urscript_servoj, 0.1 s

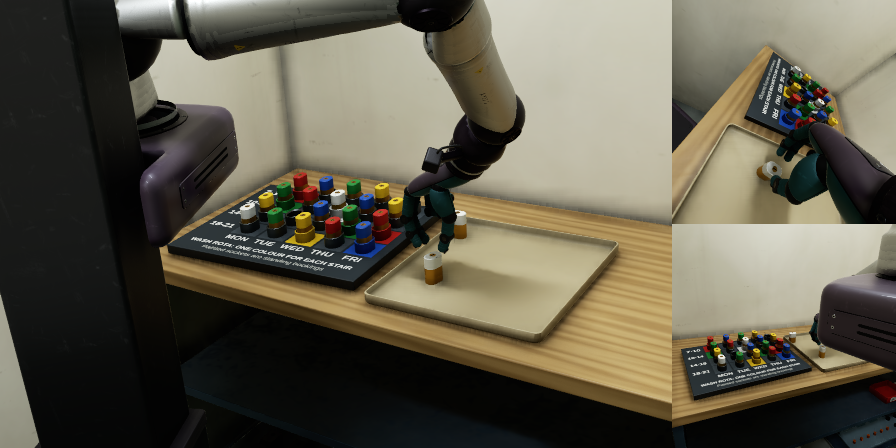R joints 89 85 50 85 -29 46 -100, 384 -298 72, 0 0 -100, 57 82 0, 28, tips 15 25 124, 23 68 125, 6 68 125, -10 40 66, -22 39 59. Torso joints 913. Camera -842 -457 629, 90 22 -39, 20 -98 -9
servoj([1.5581, 1.4760, 0.8691, 1.4786, -0.5032, 0.8041, -1.7492])
rq_move(181)
set_thumb([0.015, 0.025, 0.124])
set_index([0.023, 0.068, 0.125])
set_middle([0.006, 0.068, 0.125])
set_ring([-0.010, 0.040, 0.066])
set_little([-0.022, 0.039, 0.059])
set_torso([0.913])

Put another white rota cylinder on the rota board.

servoj([1.5491, 1.5121, 0.8549, 1.4500, -0.5108, 0.7947, -1.7676])
set_little([-0.021, 0.039, 0.059])
